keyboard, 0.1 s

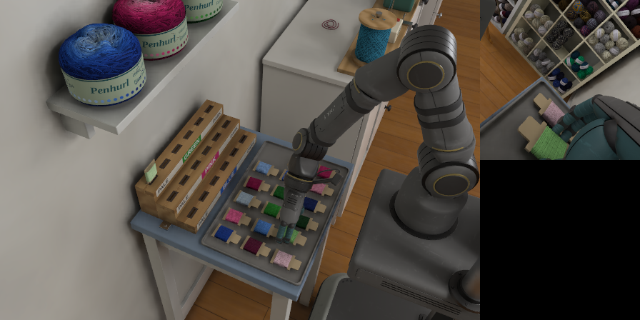R 113 889 585, -2 100 -2, -44 -3 -90, 30, tips 13 18 104, 17 60 105, 3 61 105. Base. Camera 922, 0 74 68, 100 0 0

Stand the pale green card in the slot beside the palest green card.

> a13 r12 w8 i2 e1 j4 x15
